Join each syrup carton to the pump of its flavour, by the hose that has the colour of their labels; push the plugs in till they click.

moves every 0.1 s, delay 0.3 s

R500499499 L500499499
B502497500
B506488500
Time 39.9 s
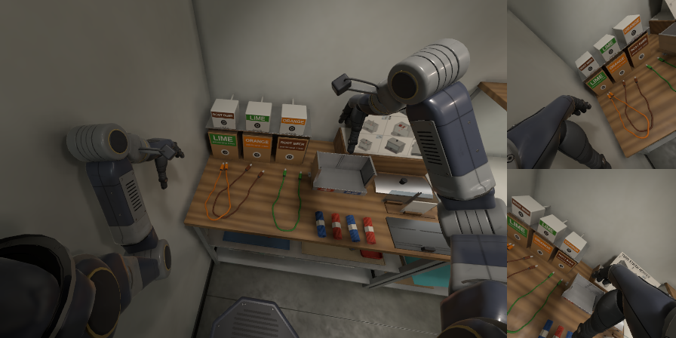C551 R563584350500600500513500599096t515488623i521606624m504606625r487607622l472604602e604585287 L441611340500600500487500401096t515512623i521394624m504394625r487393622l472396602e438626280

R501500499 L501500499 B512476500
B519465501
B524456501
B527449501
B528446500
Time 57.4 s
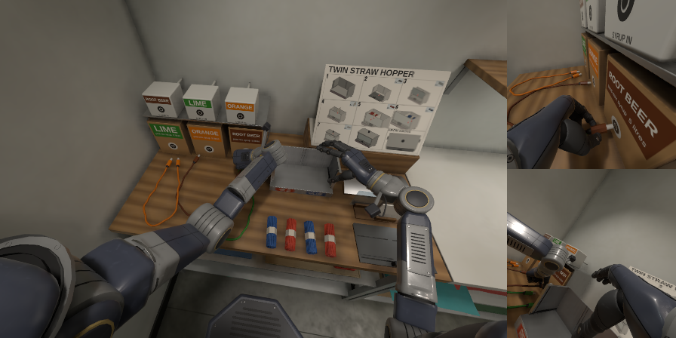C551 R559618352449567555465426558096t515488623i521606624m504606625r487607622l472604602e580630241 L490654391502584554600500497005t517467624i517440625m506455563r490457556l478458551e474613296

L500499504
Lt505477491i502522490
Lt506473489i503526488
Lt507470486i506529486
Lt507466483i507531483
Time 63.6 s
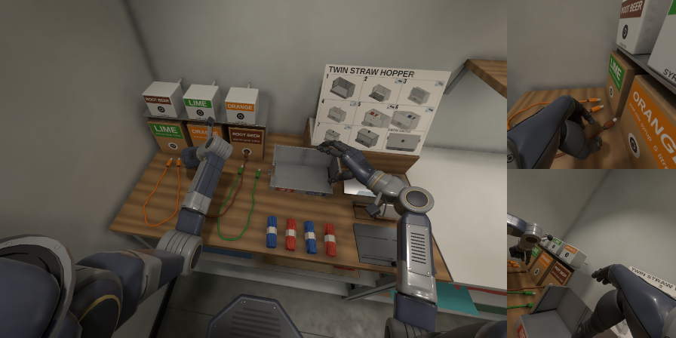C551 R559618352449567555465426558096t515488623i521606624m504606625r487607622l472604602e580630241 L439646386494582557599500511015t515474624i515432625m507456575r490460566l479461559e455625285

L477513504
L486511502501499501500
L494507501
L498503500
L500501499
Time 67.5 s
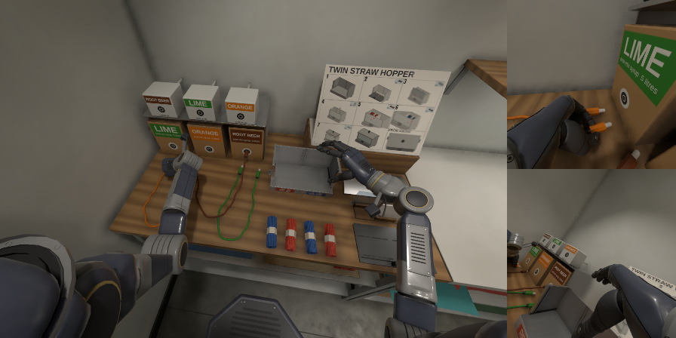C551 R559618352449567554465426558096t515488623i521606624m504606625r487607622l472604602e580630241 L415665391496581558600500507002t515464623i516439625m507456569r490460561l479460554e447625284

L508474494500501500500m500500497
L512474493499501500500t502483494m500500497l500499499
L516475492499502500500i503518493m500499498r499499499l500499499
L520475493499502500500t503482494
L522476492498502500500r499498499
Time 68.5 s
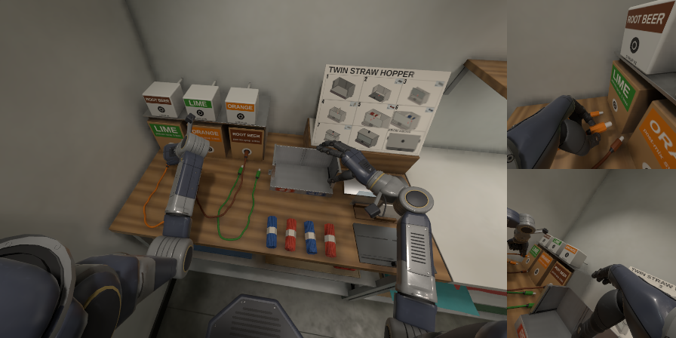C551 R559618352449567555465426558096t515488623i521606624m504606625r487607622l472604602e580630241 L429640385499583556600500502004t516466624i515439625m507455563r490457556l478458551e450626283

L524477492498502500500
L524477492498502500500
L523477492499502500500
L523477492499503500500t503481493
L523478493498503500500t503482493e505492513
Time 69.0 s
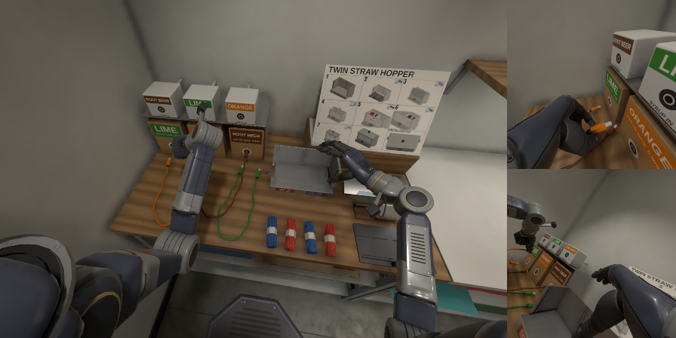C551 R559618352449567555465426558096t515488623i521606624m504606625r487607622l472604602e580630241 L442628381501584554600500499004t516466624i515439625m507455563r490457556l478458551e454625286

L524478494498502500500
L525480495498502500500
L527483497t503482494
L528486500499502500500
L529488502498502500500
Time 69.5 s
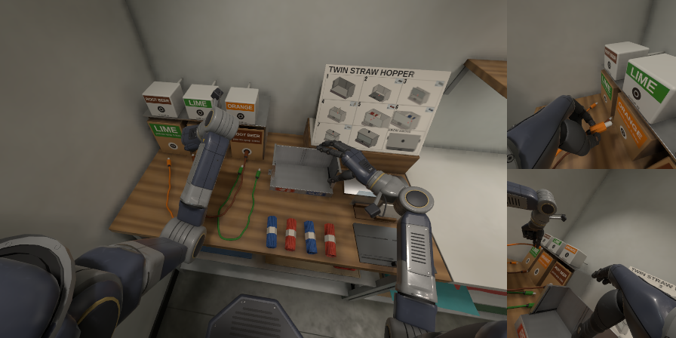C551 R559618352449567555465426558096t515488623i521606624m504606625r487607622l472604602e580630241 L456616378503586551600500494004t516466624i515439625m507455563r490457556l478458551e457621292

L530490504498502500500
L531491505498502500500
L530492506499503500500
L527493506499502499500
L522494507499502499500
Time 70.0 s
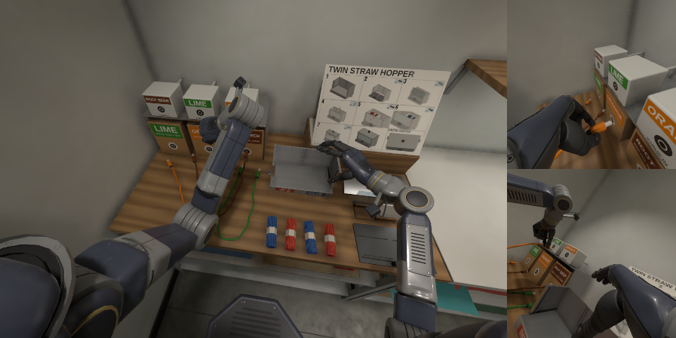C551 R559618352449567555465426558096t515488623i521606624m504606625r487607622l472604602e580630241 L472609379504587549600500491004t516466624i515439625m507455563r490457556l478458551e465614298

L517495508
L511497507499501500500
L506498506
L503498504
L501499502
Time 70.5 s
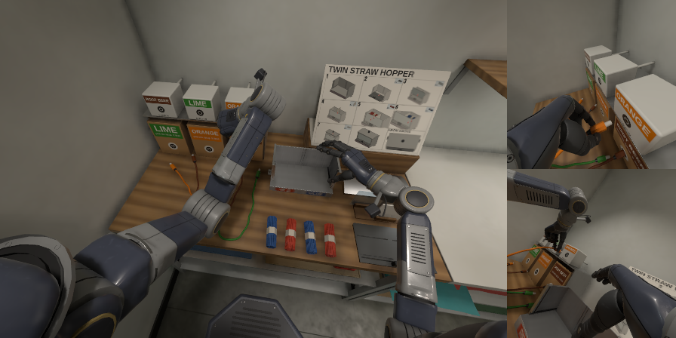C551 R559618352449567555465426558096t515488623i521606624m504606625r487607622l472604602e580630241 L484606383506588547599500488004t516466624i515439625m507455563r490457556l478458551e472607303

hold
hold
L499499499
hold
hold
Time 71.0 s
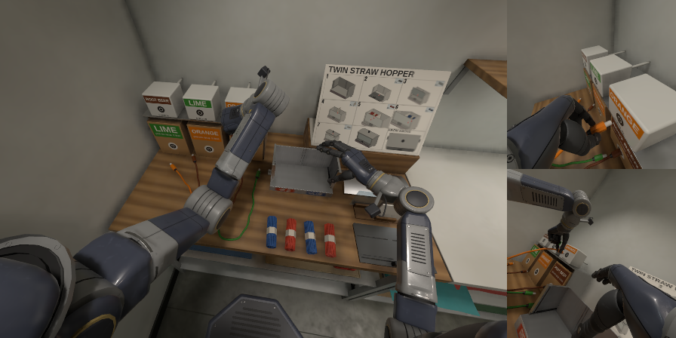C551 R559618352449566555465426558096t515488623i521606624m504606625r487607622l472604602e580630241 L486606385506588546599500487004t516466624i515439625m507455563r490457556l478458551e474605304

hold
hold
hold
hold
hold
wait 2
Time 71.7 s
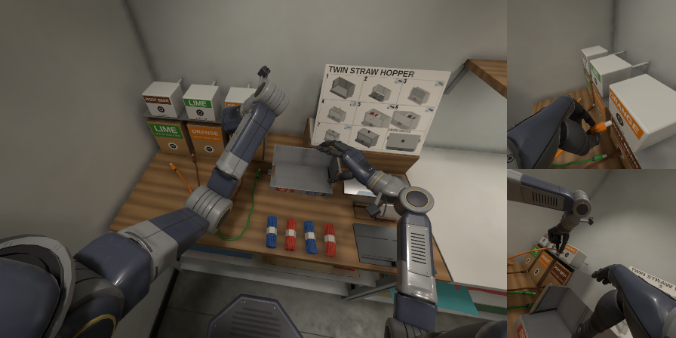C551 R559618352449567555465426558096t515488623i521606624m504606625r487607622l472604602e580630241 L486606385506588546599500487004t516466624i515439625m507455563r490457556l478458551e474605304

hold
hold
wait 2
L499500504
L500500508
L501499508
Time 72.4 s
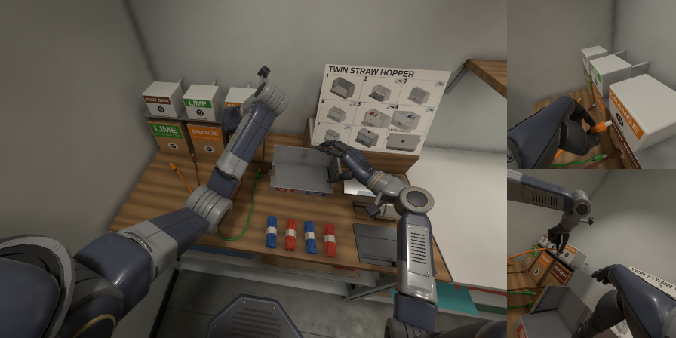C551 R559618352449567555465426558096t515488623i521606624m504606625r487607622l472604602e580630241 L486606385506588546599500487004t516466624i515439625m507455563r490457556l478458551e474605304

L501499507
L500499505
L500499504
L500499504
L500499504
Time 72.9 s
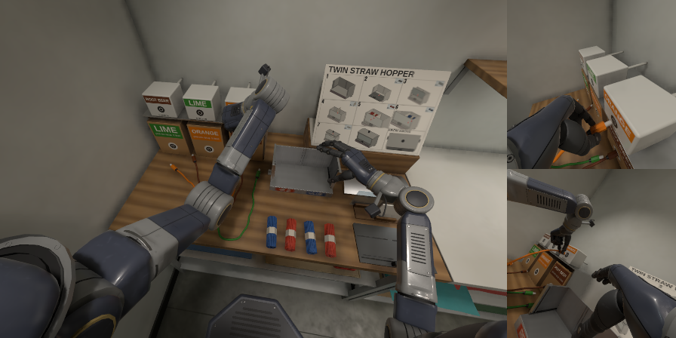C551 R559618352449567555465426558096t515488623i521606624m504606625r487607622l472604602e580630241 L487606389506588546599500487004t516466624i515439625m507455563r490457556l478458551e475602306

hold
L499499501t503480492i503520492
Lt504476490i505523490
Lt504472488i505527488
Lt506467484i507532483
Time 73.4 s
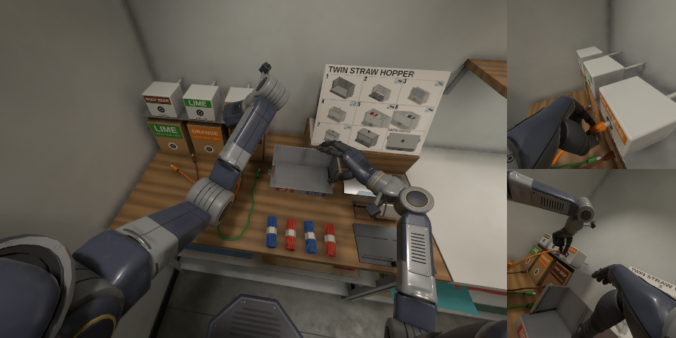C551 R559618352449566555465426558096t515488623i521606624m504606625r487607622l472604602e580630241 L487606392506588546599500487004t516466624i515439625m507455563r490457556l478458551e475601307

L499498501t506464481i508535480
L500497503t506462480i508537479
L502497504
L503498505
L503498506
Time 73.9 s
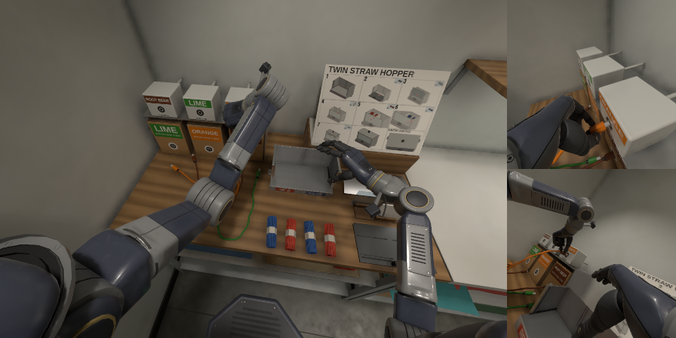C551 R559618353449566555465426558096t515488623i521606624m504606625r487607622l472604602e580630241 L487606392506588546599500487003t516465624i516439625m507455563r490457556l478458551e475600307

L504498507
L504498508
L505498509
L504498509t509465481i509538478
L504499507
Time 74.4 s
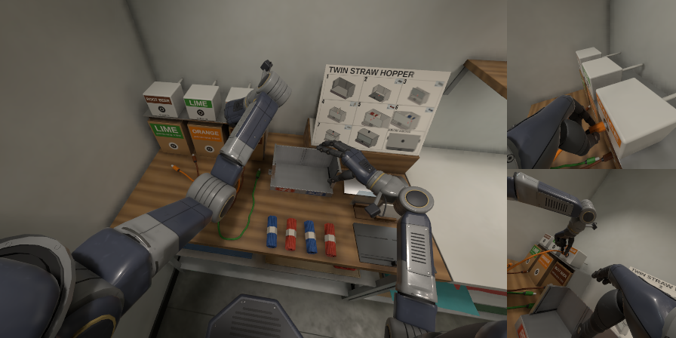C551 R559618353449566555465426558096t515488623i521606624m504606625r487607622l472604602e581630242 L488605394505589546599500488002t514464623i515439625m507455563r490457556l478458551e477598309

hold
Lt506464481i508539479
L503498504
L501498499
L499499495
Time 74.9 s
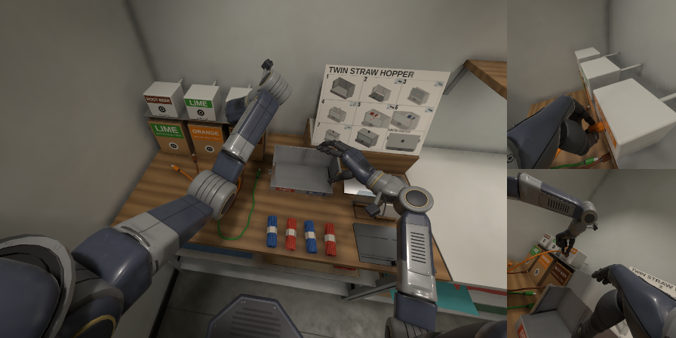C551 R559618353449566555465426558096t515488623i521606624m504606625r487607622l472604602e581630242 L488605396505589545599500488002t514463623i515437625m507455563r490457556l478458551e477596310

L499499494
hold
hold
L501498497t503473487i505531486
L501498498t501490497i502511497
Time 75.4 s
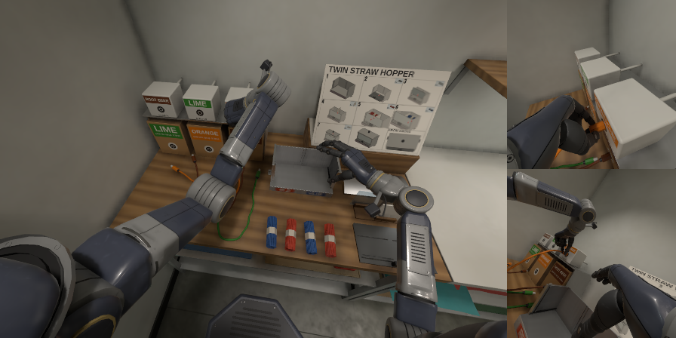C551 R559618352449567554465426558096t515488623i521606624m504606625r487607622l472604602e580630241 L488605394506588546599500488002t515463623i515437625m507455563r490457556l478458551e476598308

Lt500501500i500499500
Lt500502500i499498500
Lt499503500i499497500
Lt500504500i500497500
L499499499t500508500i500496499m500501505r500502504l500502504
